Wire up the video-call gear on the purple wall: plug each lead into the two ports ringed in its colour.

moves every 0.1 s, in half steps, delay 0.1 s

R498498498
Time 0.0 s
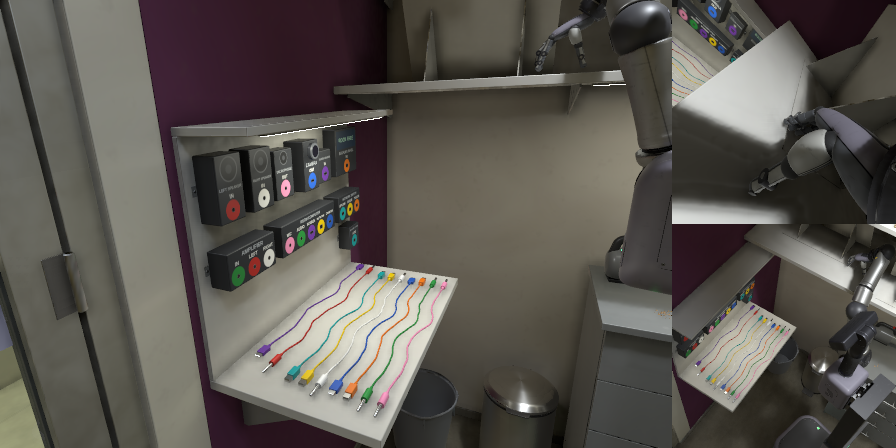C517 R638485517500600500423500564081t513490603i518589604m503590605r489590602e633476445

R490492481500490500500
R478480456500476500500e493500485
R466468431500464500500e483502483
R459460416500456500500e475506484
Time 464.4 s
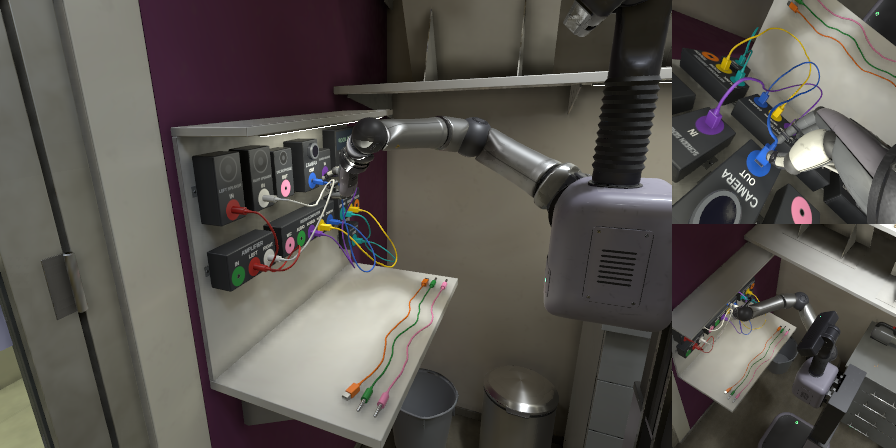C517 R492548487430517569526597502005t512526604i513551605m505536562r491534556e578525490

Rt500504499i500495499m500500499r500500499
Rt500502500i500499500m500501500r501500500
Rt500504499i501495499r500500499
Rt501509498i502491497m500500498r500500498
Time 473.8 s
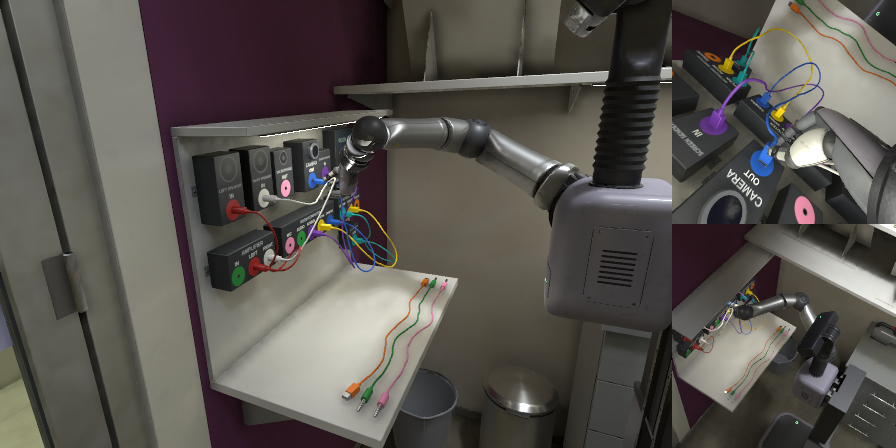C517 R492548488430517569526597502000t514532604i514548605m505537560r491534553e578525491

R492496499t499511496i501488495r500500498
R488496499t499512495i501488495m500500497r500500498
R486496497r500500498
R486498497
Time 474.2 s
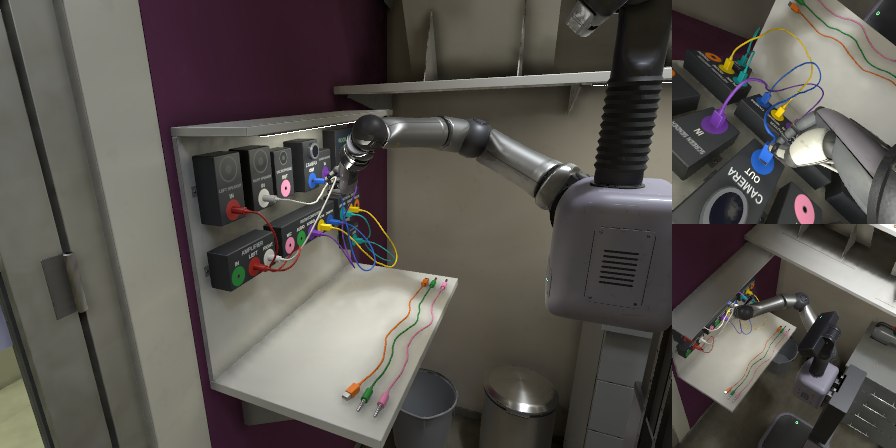C517 R492547488430517569526597502000t517536603i514546605m505537557r491534551e577525490

Rm500500498r500501498
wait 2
Rm500501498r500501498
hold
R488502499
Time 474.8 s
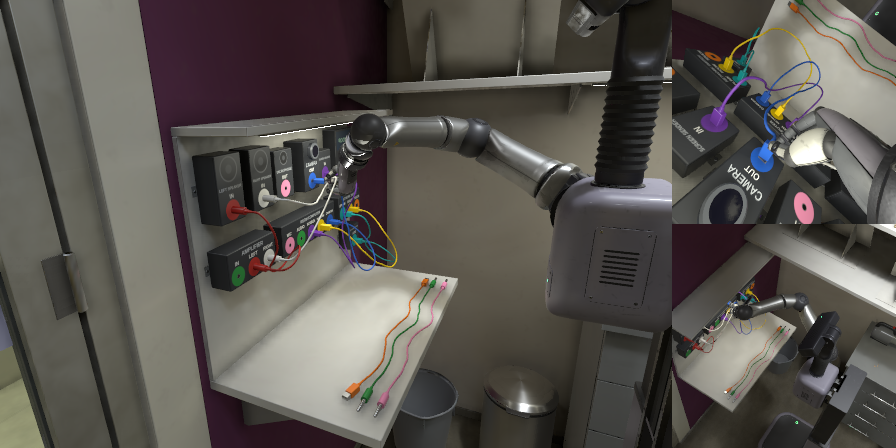C517 R491547487430517569526597502000t518536603i514545604m505538553r491536547e577525490

R486502497
R482502494
R482502494
hold
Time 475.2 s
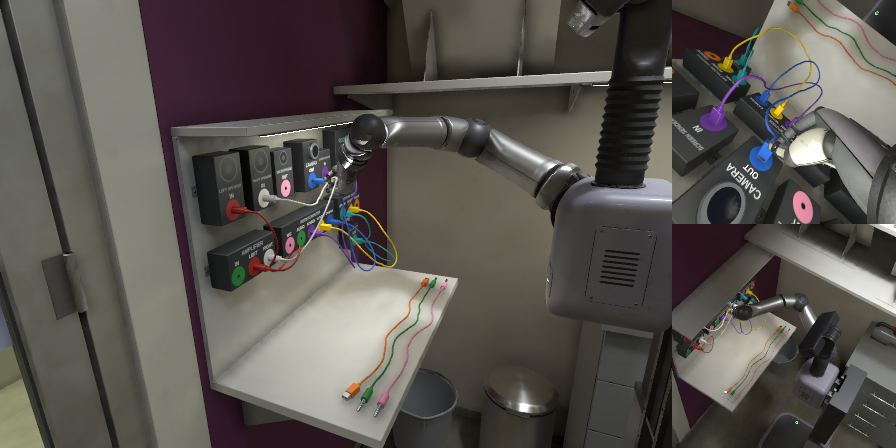C517 R491547487430517569526597502000t518537603i514546604m505538553r491536547e576525489

R484502499
hold
hold
hold
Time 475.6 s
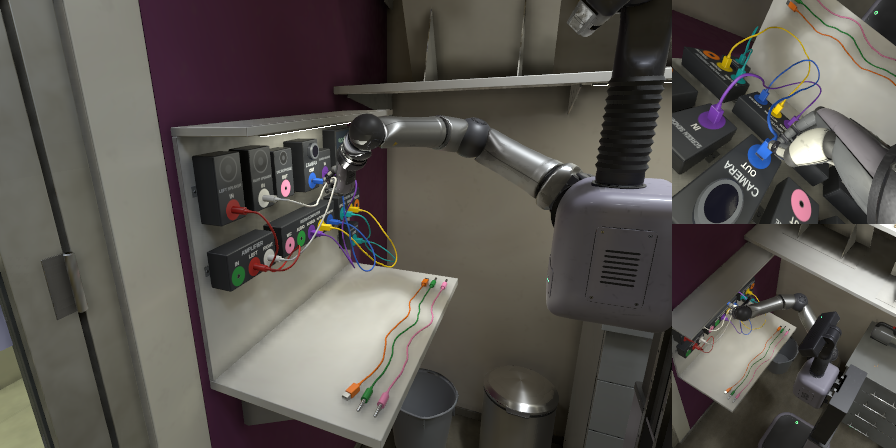C517 R490547486430517569526597502000t518537603i514546604m505538553r491536547e575525489

R481502506
R477502508
R475502512
R473504514
hold
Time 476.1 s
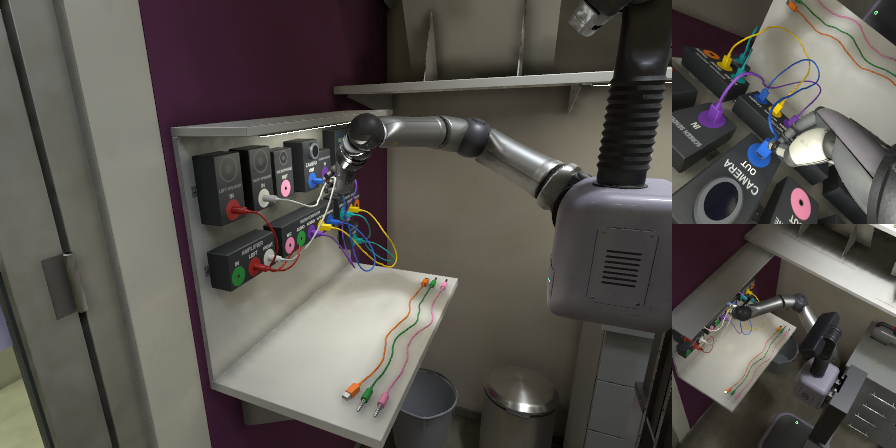C517 R490546486430517569526597502000t518537603i514546604m505538553r491536547e575525488

R475506516
hold
hold
hold
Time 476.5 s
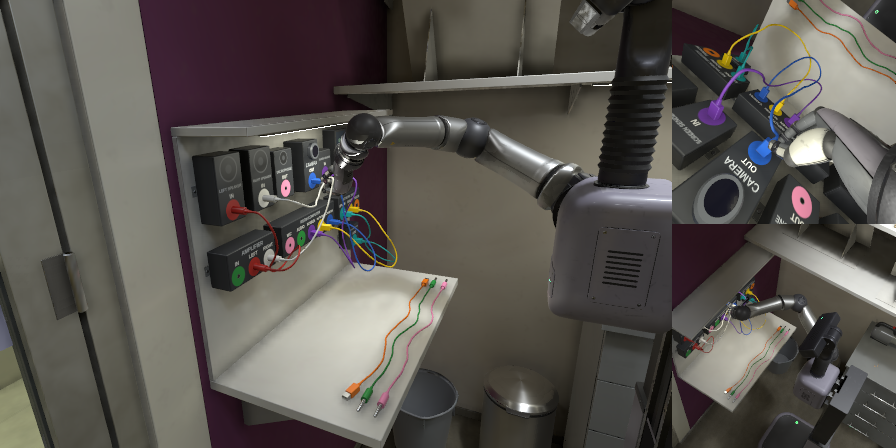C517 R489546486430517569526597502000t518537602i514546604m505538553r491536547e574525488

hold
hold
R483506517
R482506521
R480508522
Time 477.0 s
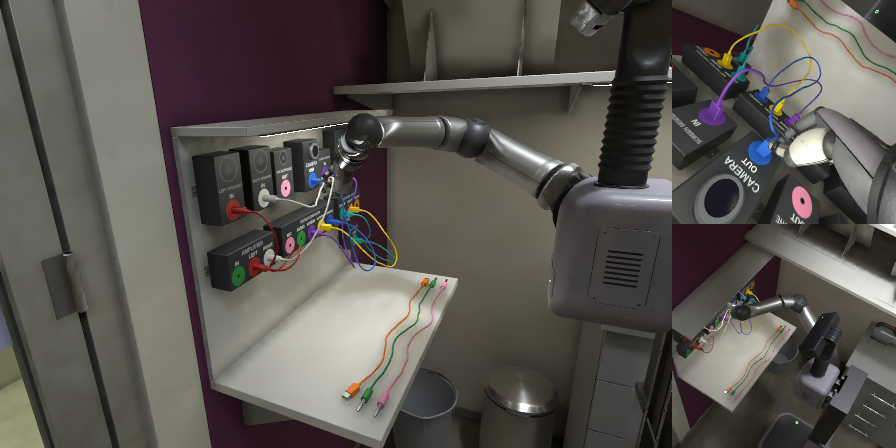C517 R489546486430517569526597502000t518537602i514546604m505538553r491536547e574525488

R478508522
R476508522
R476508520
hold
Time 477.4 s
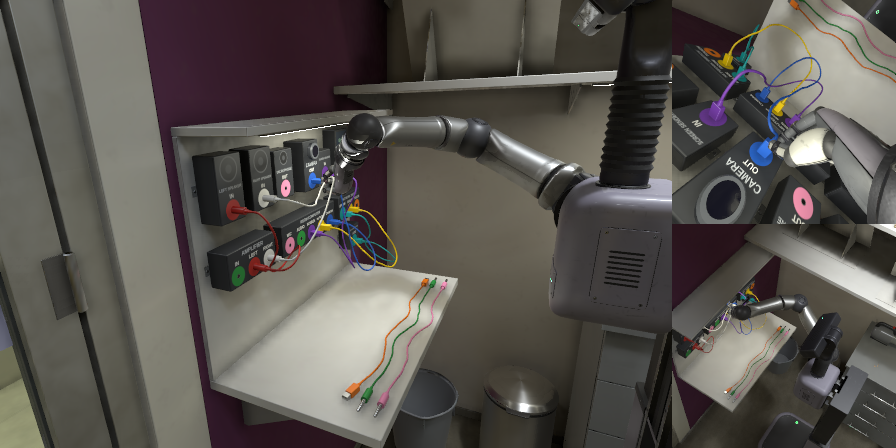C517 R489546486430517569526597502000t518537602i514546604m505538553r491536547e574525488

hold
R489504509
R502502498t496508497
R506502495t495503499i501493498m500500502r500500502
R507500491t495494501i500502500m500499503r500498505
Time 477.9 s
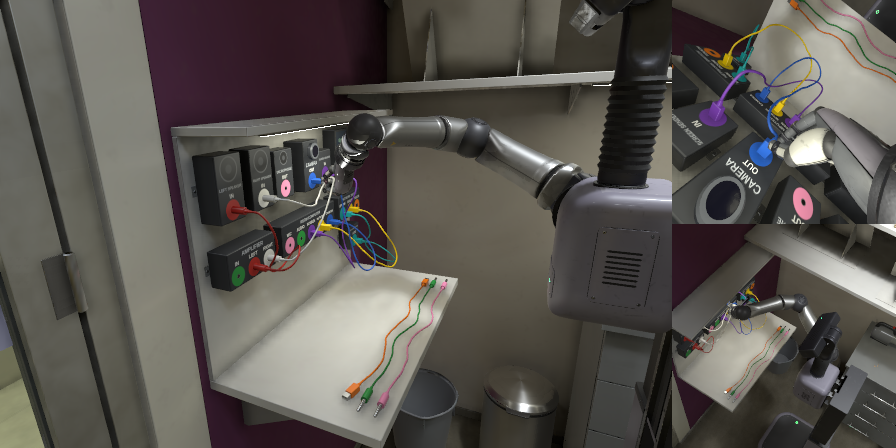C517 R489547486430517569526597502000t518537603i514546604m505538553r491536547e575525488

R508500481t495488501i499509501m500499508r500499506
R509498469t495487501i499511501m500499504
R512498449t497489501r500499505
R515500439t499496501m500500502
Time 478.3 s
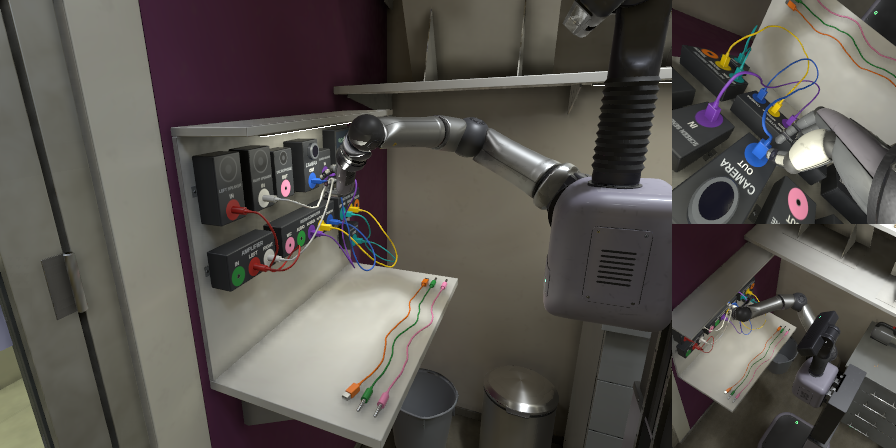C517 R491547483430517569526597502009t513524604i513555605m505537559r491534553e575524488

R515500447i500501500
hold
Rm500500502
hold
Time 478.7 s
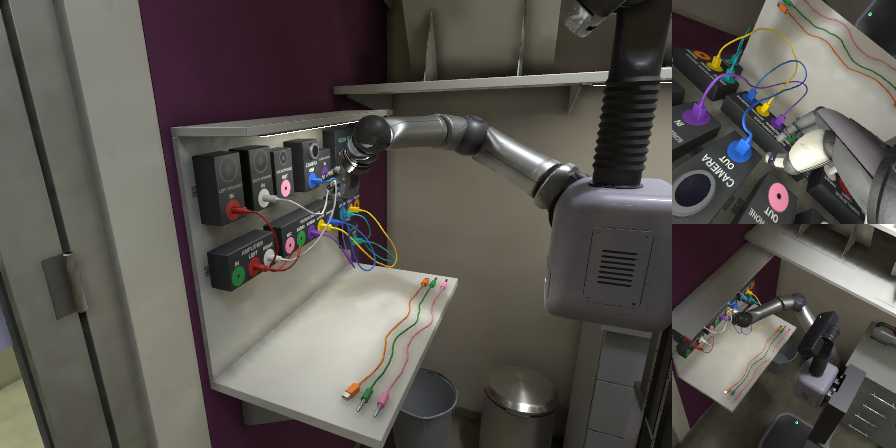C517 R492547477430517569526597503011t513523605i513556605m505537561r491533556e574523486

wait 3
R500498496
hold
hold
Rt500499500i500501501m500500501
Rt500492501i500509502m499501510r500499504
Rt500480501i500521501m498511528r500502521
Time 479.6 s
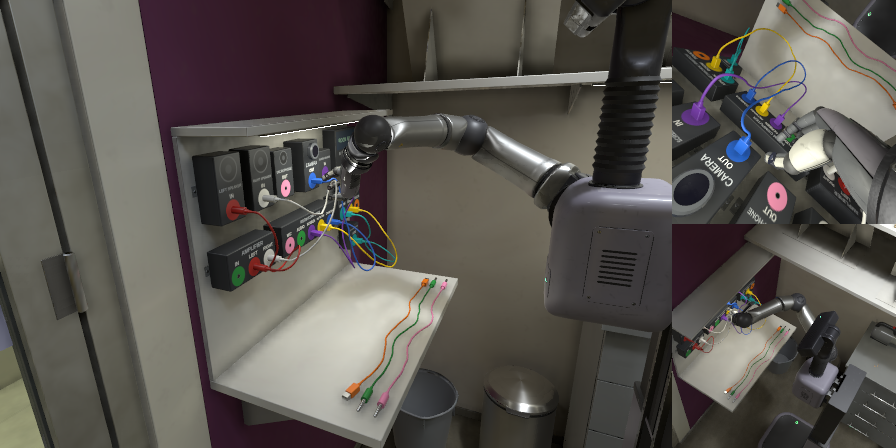C517 R492547477430517569526597502011t513523605i513557606m506536563r491533556e574523486

Rt500472499i503528499m497537540r498524542
Rt500474497i503524497m498548532r498546541
Rt500483497i504514497m500538515r497554524
Rm501524501r500536506
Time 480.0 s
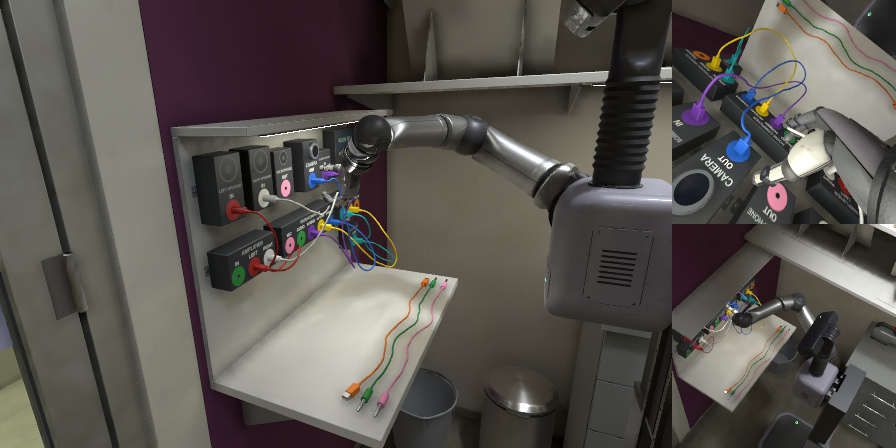C517 R492547477430517569526597502073t513495604i516587605m503573605r489563602e574523486

Ri502501500m501517499r501517499
Rm501515498r501506499
Rm501511498
hold
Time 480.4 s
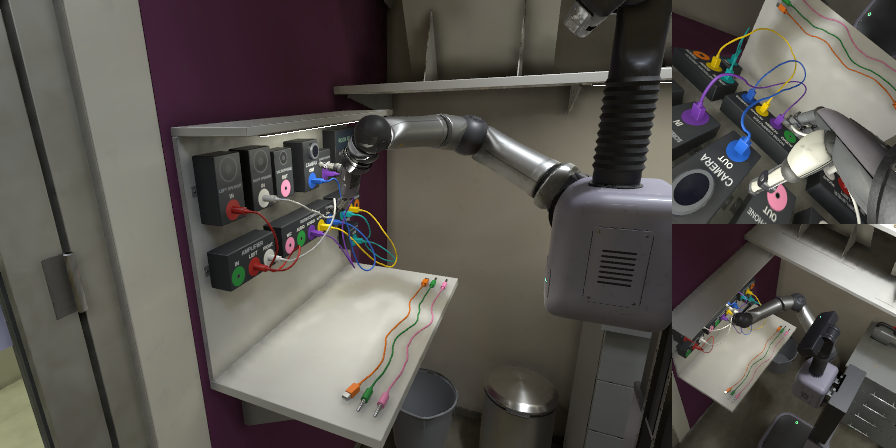C517 R492547477430517569526597502081t513490603i518590604m503593605r490589602e574523486

hold
R503500494500500498500m501500500
R514512481495494488500m500498500
R527524466490490477500m500497501
R540534455485484467500i499499500m500496501
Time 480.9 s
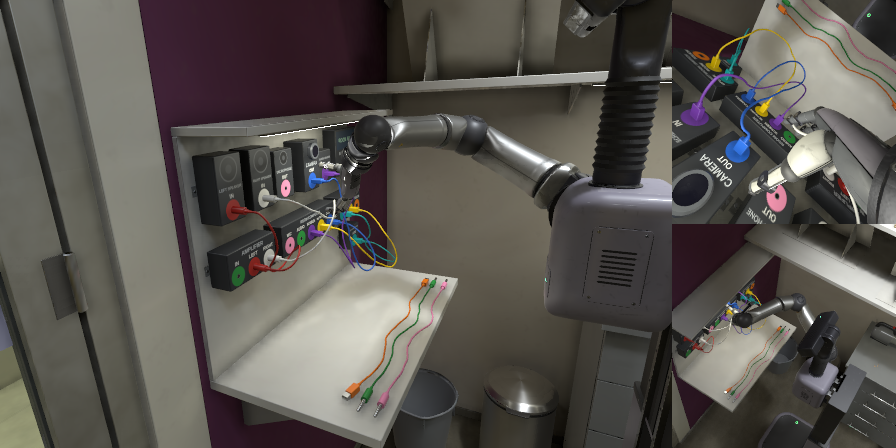C517 R493547476430518569527596502081t513489603i518590604m504596604r490590602e574523486

R548536450483484460500m500496501
R555532448481482458500m501496501e504492498
R559526449484484456500e509476493
R563520449484484456500e515460485
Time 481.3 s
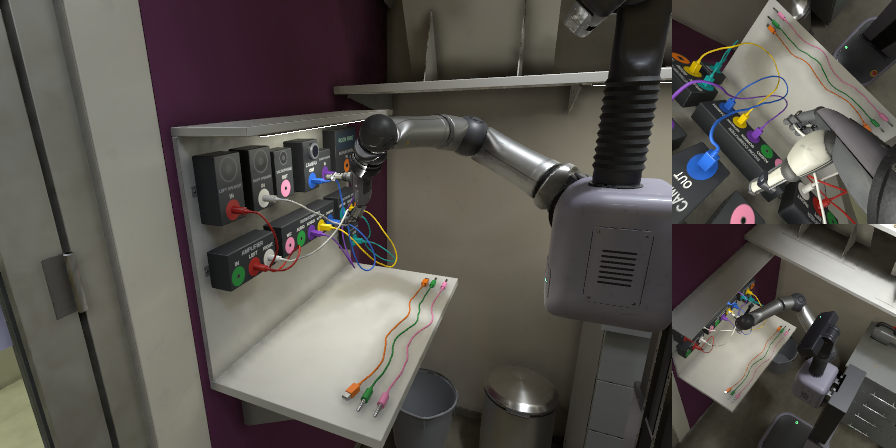C517 R499553469429537561544590497081t513490603i518589604m503591605r490590602e574523487

R562516453486486457500m501499500e517456483
R551512466489490467500r500506498e513466485
Rr500511497e509480491
Ri499500500m504505499r500517496
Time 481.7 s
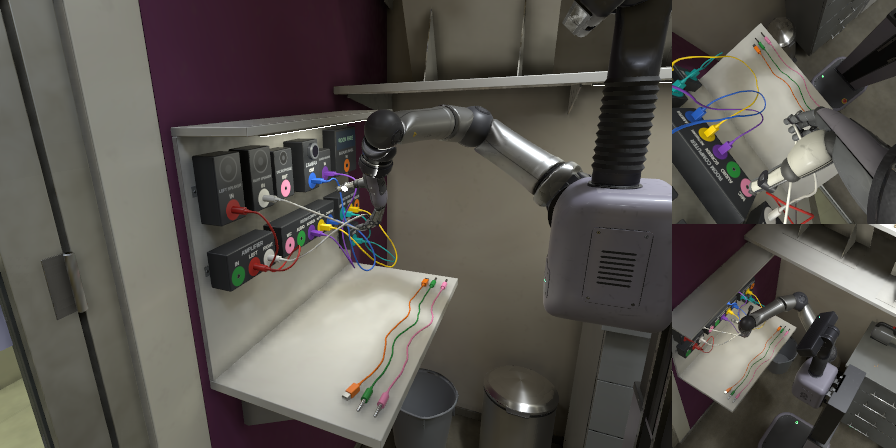C517 R507556461435555552562578495081t513490603i518589604m501585606r489578605e576518484

Rm505507499r500521495
Ri500500501m506509498r501524494
Rm506510498r501527493
Rm507511498r501529491
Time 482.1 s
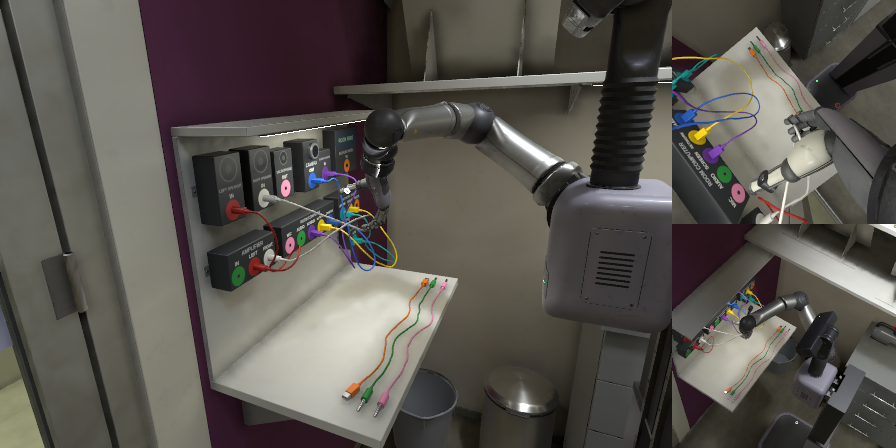C517 R508557460436558550564576493081t513490603i517590604m501584606r489576605e577516484

Rm507511498r501530489
Rm507511498r501532488
Rm507511497r501533486
Ri500501500m507511497r501534485
Ri500502499r501535484
Rm507510497r502535482
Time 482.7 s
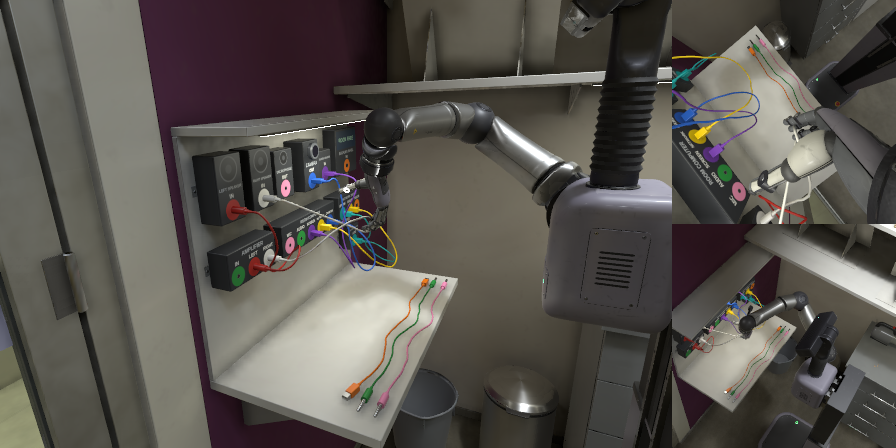C517 R508557460436558550564577493081t513490603i518588605m502588606r489581604e577516484

Rm508509497r502536481
Rr502536480
Rr502536481
hold
Rm508506498r503535481
Ri500499500
Rm508505498
hold
Ri499499500m507504498r504534481
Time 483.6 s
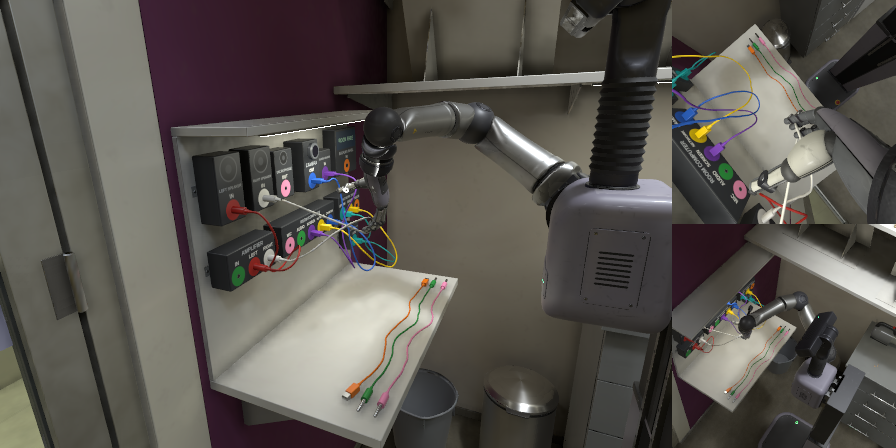C517 R507556460435557550563577492081t513490603i518588604m504591605r489585603e577516484

Ri499497500
Ri499496501m507504499
Ri499495502
Ri499494502r505534481
Ri499494502
Ri500494501
Ri500496501m506504499
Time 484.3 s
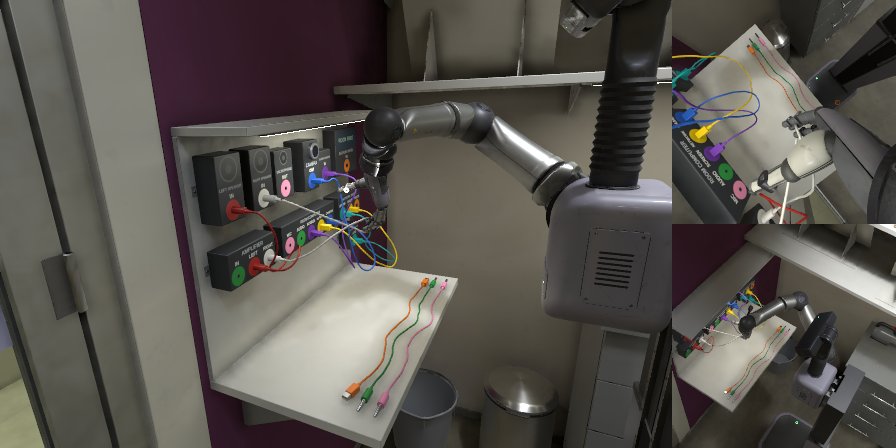C517 R507556460435557550563577492081t513490603i517582606m504590605r491585603e577516484

Ri500500501
Ri500508499r503534481
Ri501509498r502534481
hold
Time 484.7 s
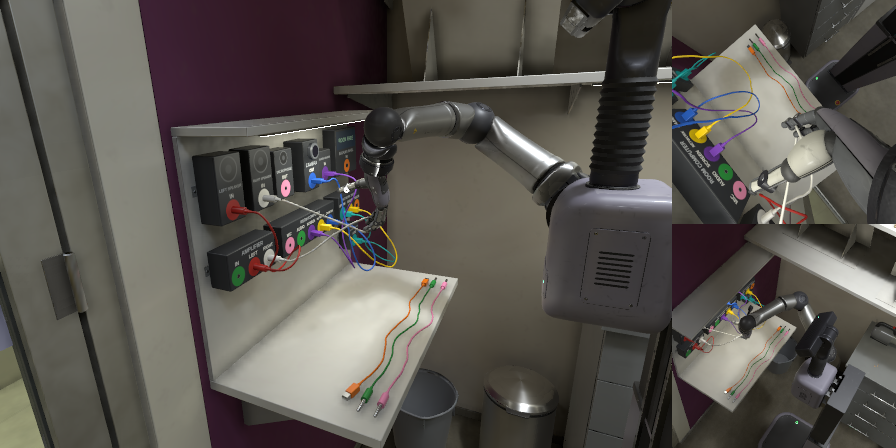C517 R507556460435558550563577492081t513490603i517584606m504590605r491586603e577516484

Ri500504499
Ri500503499m505504499
Ri500503499r502534481
Rm505503499
Rr501533481
hold
R508506499
R487502487
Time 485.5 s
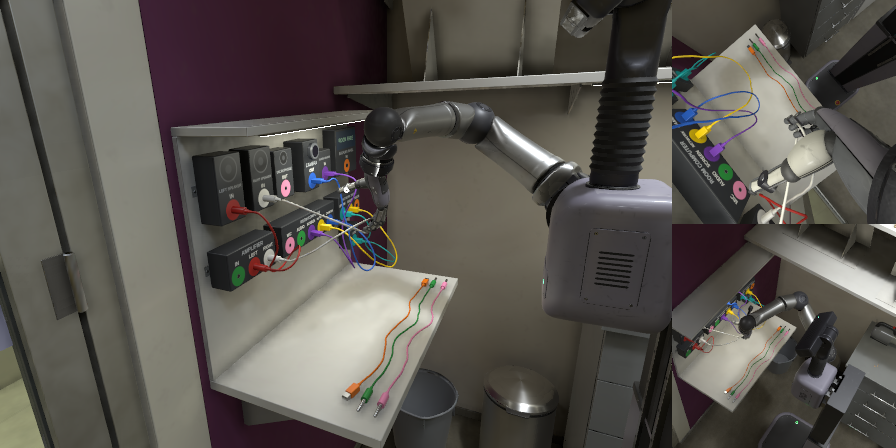C517 R507556460435558550563577492081t513490603i518590604m503590605r490585604e577516484

R464500475
R447498465i500499500r502532481
R449498466m504500499
Rm503498500r500522485
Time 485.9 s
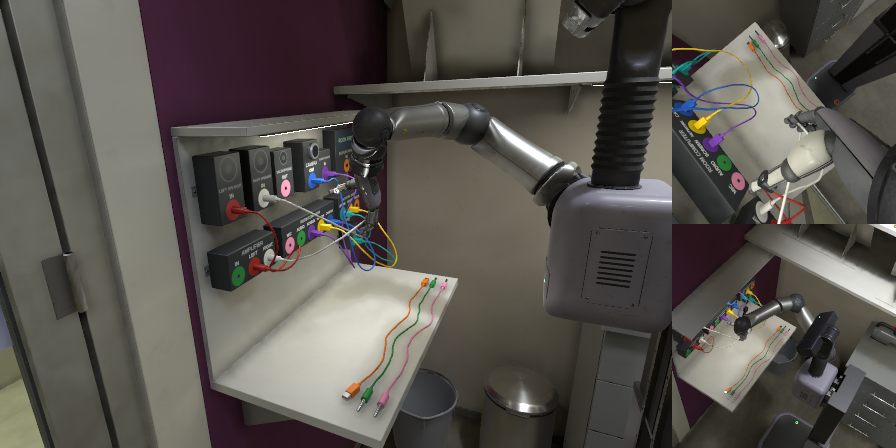C517 R502556457437559550564576493081t513490603i518590604m505595604r492600598e572516479

R483500487502498496500m502496501r498515490
Rm502494501r497509494
Rm501493502r496504497
Rm501491502r495502499
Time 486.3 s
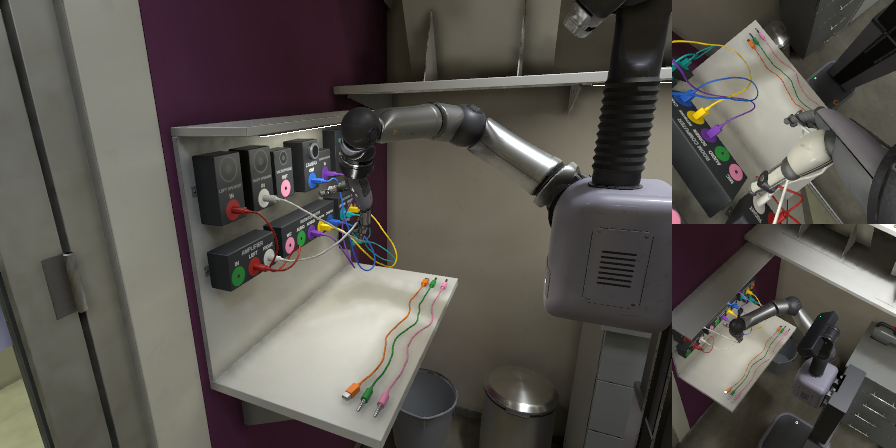C517 R498556454437559550566575494081t512489603i518589604m505595603r493607594e568517474

Rm501491502r495499500
Rm501492502r495497502
Rm500493502r496495502
R500498498m500494502r496494503
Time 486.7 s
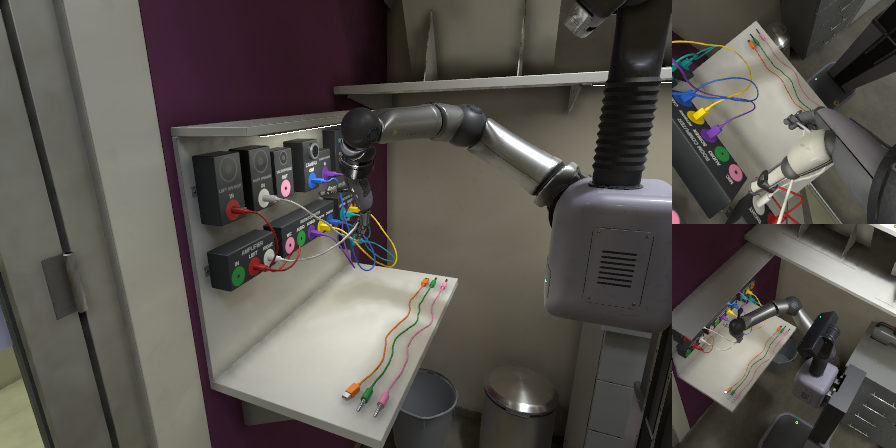C517 R498556454437560550566575494081t513489603i518589604m505590605r490602597e568517474

Rr497494503
Rr498494503
Rm501498500r499494502
Ri499500499m500499500r500495502
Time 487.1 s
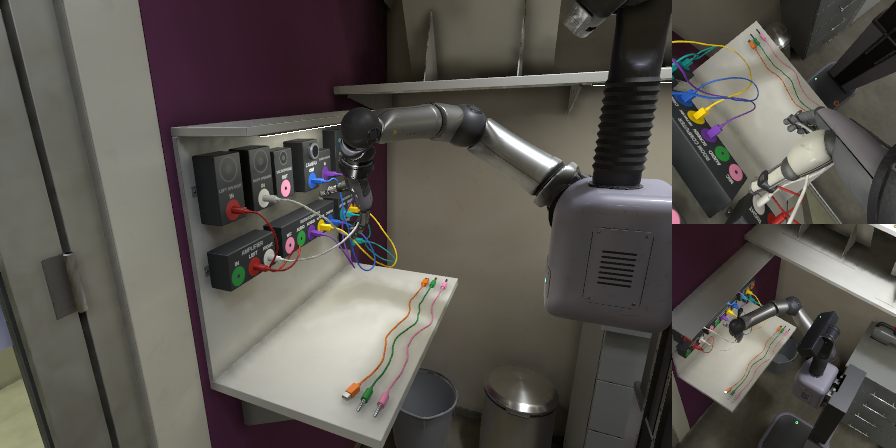C517 R498556454437559550566575494081t513490603i518588604m504587606r488594601e568517474

Ri499499500r500496501
Ri499499500m500501500
Ri500498501r501498501
Ri500497501m501502500
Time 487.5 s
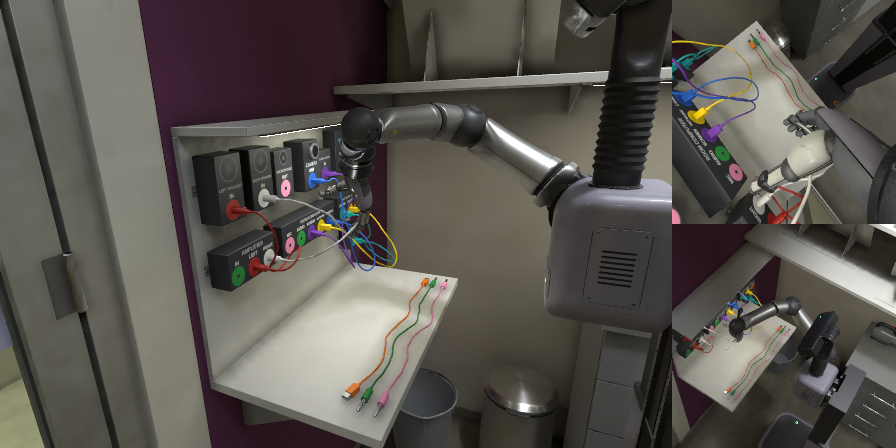C517 R498556454437559550566575494081t513490603i517587604m503587606r488590602e568517474

Ri500495501
Ri499495501m500502499r501500500
Ri500502500r501501499
Ri500506499
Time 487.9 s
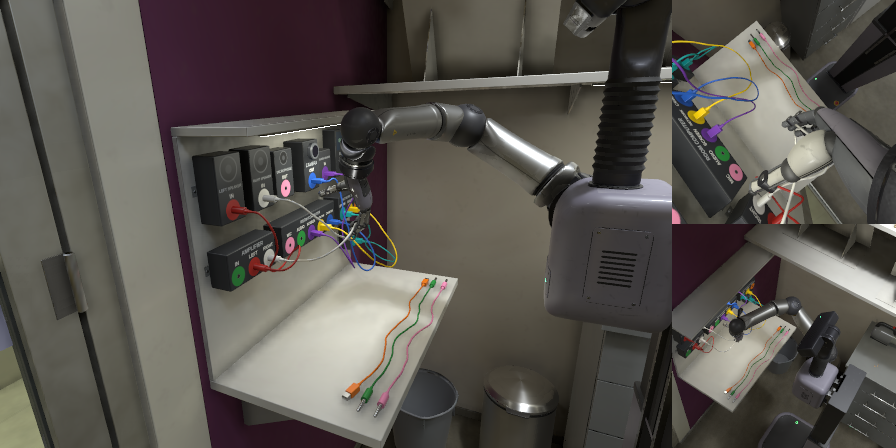C517 R498556454437559550566575494081t513490603i517582605m504589605r489589603e568517474

hold
Ri500503499
hold
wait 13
R502494498497490508500
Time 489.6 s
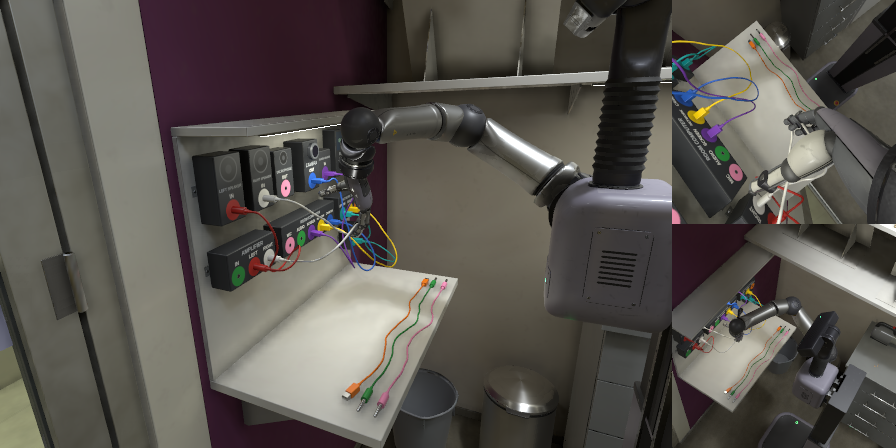C517 R498556454437559550566575494081t513490603i517589604m504589605r490590602e568517474

R502490498493480513500
R504486498490472519500
R504484498488468521500
R504484500488468523500
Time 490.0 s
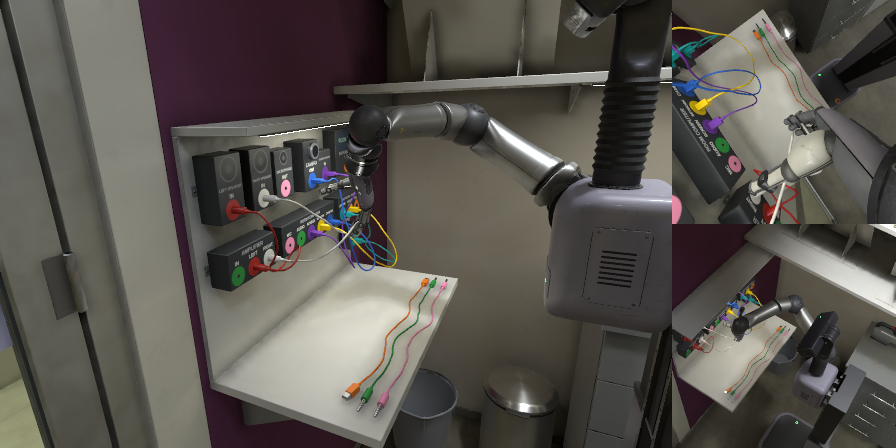C517 R498555454429557542562579498081t513490603i517589604m504589605r490590602e570517477

R502484498486466523500
R502486498486466525500
R502486498486464525500
R504484498486462527500
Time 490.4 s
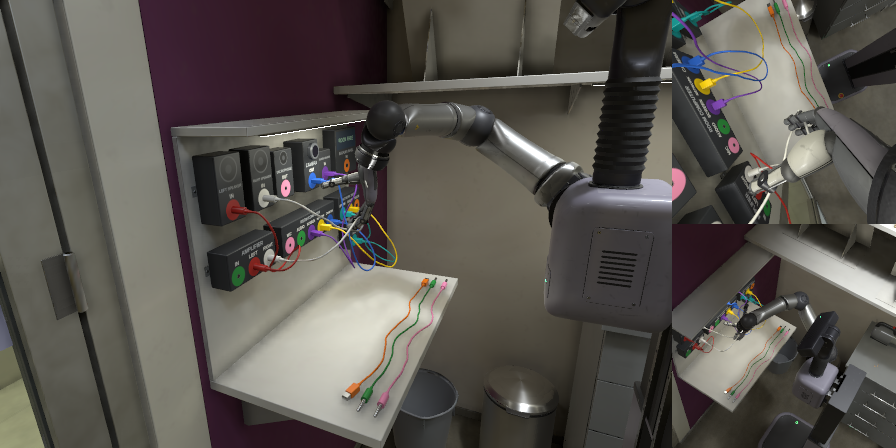C517 R498552453415548522550587502081t513490603i517589604m504589605r490590602e579519487

R506484501486462527500
R508484499486464525500
R510486501488466523500
R512486501490472521500
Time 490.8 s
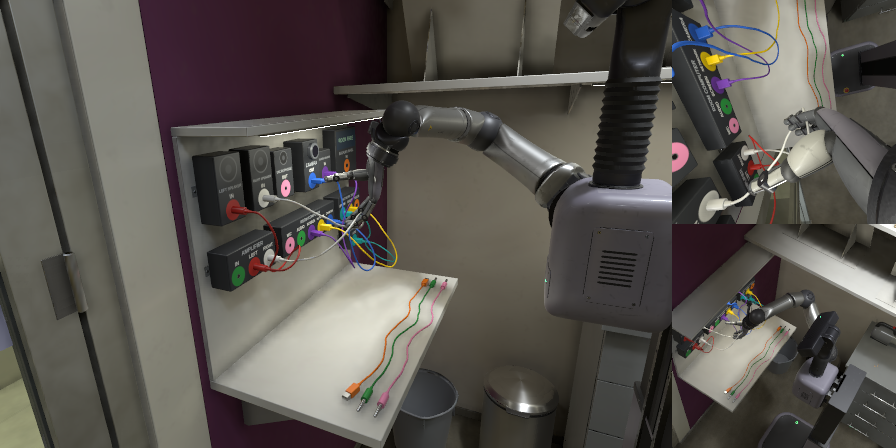C517 R499550453408538504539592504081t513490603i517589604m504589605r490590602e584522493

R514488501492476517500
R516490499493480513500
R518490500495484510500
R524492500496490506500
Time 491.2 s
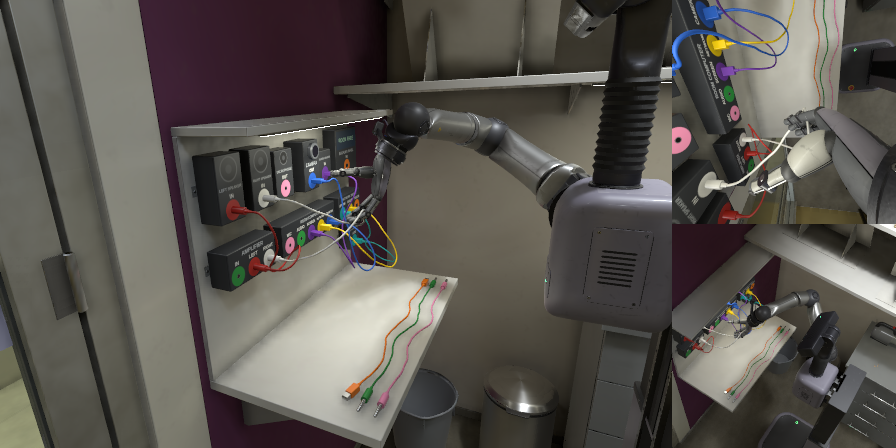C517 R501548453405530490529595504081t513490603i517589604m504589605r490590602e591526498

R530494503498494504500
R538494503
R540494503
R532494501
